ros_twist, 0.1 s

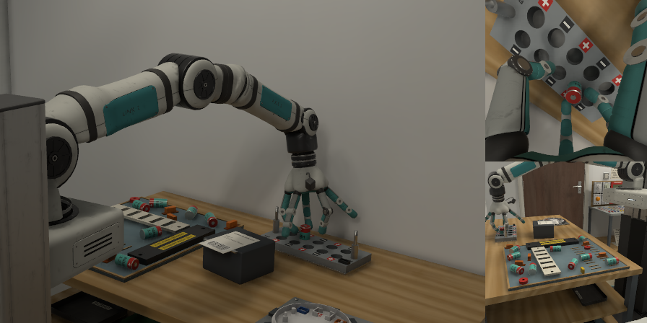R 752 -228 59, -7 -20 -98, 43 88 -22, 61, tips 0 -38 147, 109 -35 132, 22 31 147, -22 31 147, -111 -36 131. Base. Camera -782 -792 644, 87 43 -26, 45 -89 4

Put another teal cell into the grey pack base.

twist: {linear: {x: -0.013, y: 0.020, z: 0.146}, angular: {x: 0.04, y: 0.00, z: 0.13}}
gripper: {position: 0.063}
thumb: {thumb_x: 0.000, thumb_y: 0.000, thumb_z: 0.000}
index: {index_x: 0.000, index_y: 0.000, index_z: 0.000}
middle: {middle_x: 0.000, middle_y: 0.000, middle_z: 0.000}
ring: {ring_x: 0.000, ring_y: 0.000, ring_z: 0.000}
little: {little_x: 0.000, little_y: 0.000, little_z: 0.000}
cmd_vel: {linear: {x: 0.000, y: 0.000}, angular: {z: 0.00}}
